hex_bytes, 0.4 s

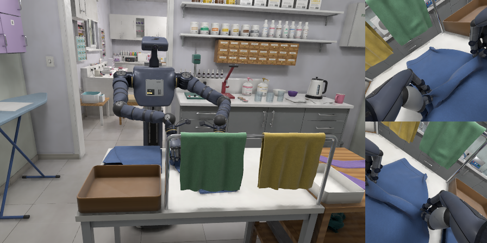R 3 565 1100, 14 99 -2, 18 -4 -98, 0, tips 18 47 121, 25 57 127, 4 50 124, -12 48 122, -28 49 109. L 189 575 1120, -14 99 -3, -4 2 100, 1, tips 17 -35 124, 22 -50 126, 4 -52 124, -12 -47 122, -28 -49 110. Base. Camera 614, 1 31 95, 100 -4 0

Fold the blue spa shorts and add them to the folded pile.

7FF801804800800800C747D058C8C88249FF8827F79D484D7E59A78277CF9A0810800800800800800800FF1800800800800800800800800800800800800800800800800800800
